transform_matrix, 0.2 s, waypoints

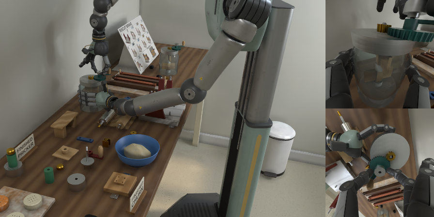R 591 -178 195, 1 -1 -100, 79 -62 1, 30, tips 0 -24 145, 23 98 133, 0 23 146, -23 102 129. L 627 -166 86, 61 -79 -9, -79 -62 1, 114, tips 0 67 146, 23 -64 147, 0 -65 147, -23 -65 147. Base. Camera 475 1311 792, -11 -88 -47, -99 10 6
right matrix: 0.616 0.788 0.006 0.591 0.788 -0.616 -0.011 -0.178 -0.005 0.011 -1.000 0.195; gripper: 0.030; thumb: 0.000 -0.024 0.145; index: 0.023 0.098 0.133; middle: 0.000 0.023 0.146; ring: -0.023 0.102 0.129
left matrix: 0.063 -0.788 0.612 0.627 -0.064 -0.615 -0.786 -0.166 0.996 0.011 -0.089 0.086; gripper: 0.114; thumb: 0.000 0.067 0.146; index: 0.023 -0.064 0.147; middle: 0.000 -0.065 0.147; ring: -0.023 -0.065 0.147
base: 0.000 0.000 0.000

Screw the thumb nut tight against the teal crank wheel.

right matrix: 0.616 0.787 0.006 0.592 0.787 -0.616 -0.011 -0.177 -0.005 0.011 -1.000 0.195; gripper: 0.009; thumb: 0.000 -0.020 0.145; index: 0.023 0.103 0.129; middle: 0.000 0.016 0.146; ring: -0.023 0.102 0.130
left matrix: 0.062 -0.789 0.612 0.627 -0.063 -0.615 -0.786 -0.166 0.996 0.011 -0.088 0.086; gripper: 0.099; thumb: 0.000 0.042 0.149; index: 0.023 -0.048 0.150; middle: 0.000 -0.053 0.149; ring: -0.023 -0.054 0.149
